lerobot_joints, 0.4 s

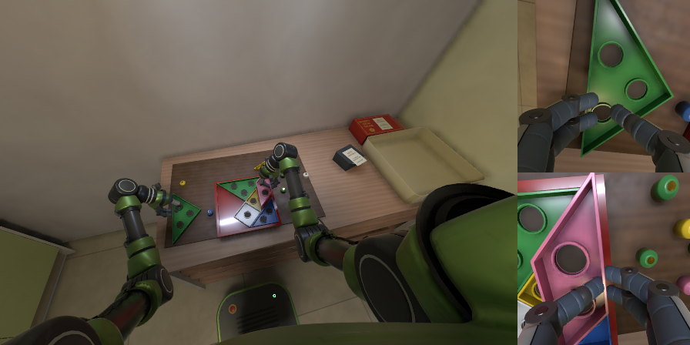R joints 3 17 89 36 -102 99, 573 -197 94, 0 -9 -100, -6 -99 9, 0, tips 0 -6 144, 12 7 146, -12 7 146. L joints 17 17 85 46 -108 90, 555 272 85, 0 -8 -100, 7 -99 8, 12, tips 0 15 145, 12 -14 146, -12 -13 146. Torso joints 671. Base. Camera 106 -18 868, 58 -15 -80, -25 -97 0
{"right_j1.pos": 3.2, "right_j2.pos": 17.1, "right_j3.pos": 88.9, "right_j4.pos": 36.0, "right_j5.pos": -102.5, "right_j6.pos": 99.2, "right_grip.pos": 0, "right_thumb_x.pos": 0.0, "right_thumb_y.pos": -6.5, "right_thumb_z.pos": 143.9, "right_index_x.pos": 11.5, "right_index_y.pos": 7.4, "right_index_z.pos": 146.1, "right_middle_x.pos": -11.5, "right_middle_y.pos": 7.4, "right_middle_z.pos": 146.1, "left_j1.pos": 16.6, "left_j2.pos": 17.1, "left_j3.pos": 85.4, "left_j4.pos": 46.1, "left_j5.pos": -108.2, "left_j6.pos": 90.2, "left_grip.pos": 9, "left_thumb_x.pos": 0.0, "left_thumb_y.pos": 15.1, "left_thumb_z.pos": 145.1, "left_index_x.pos": 11.5, "left_index_y.pos": -14.0, "left_index_z.pos": 146.2, "left_middle_x.pos": -11.5, "left_middle_y.pos": -13.4, "left_middle_z.pos": 146.2, "t1.pos": 670.9, "forward.pos": 0.0, "left.pos": 0.0, "turn_left.pos": 0.0}

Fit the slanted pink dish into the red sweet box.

{"right_j1.pos": 3.2, "right_j2.pos": 17.2, "right_j3.pos": 88.9, "right_j4.pos": 36.0, "right_j5.pos": -102.8, "right_j6.pos": 99.2, "right_grip.pos": 0, "right_thumb_x.pos": 0.0, "right_thumb_y.pos": 16.5, "right_thumb_z.pos": 130.9, "right_index_x.pos": 11.5, "right_index_y.pos": -13.6, "right_index_z.pos": 134.1, "right_middle_x.pos": -11.5, "right_middle_y.pos": -13.6, "right_middle_z.pos": 134.1, "left_j1.pos": 18.5, "left_j2.pos": 19.1, "left_j3.pos": 78.9, "left_j4.pos": 45.0, "left_j5.pos": -107.8, "left_j6.pos": 83.3, "left_grip.pos": 9, "left_thumb_x.pos": 0.0, "left_thumb_y.pos": 14.5, "left_thumb_z.pos": 145.4, "left_index_x.pos": 11.5, "left_index_y.pos": -14.1, "left_index_z.pos": 146.1, "left_middle_x.pos": -11.5, "left_middle_y.pos": -12.9, "left_middle_z.pos": 146.0, "t1.pos": 671.0, "forward.pos": 0.1, "left.pos": 0.0, "turn_left.pos": 0.0}
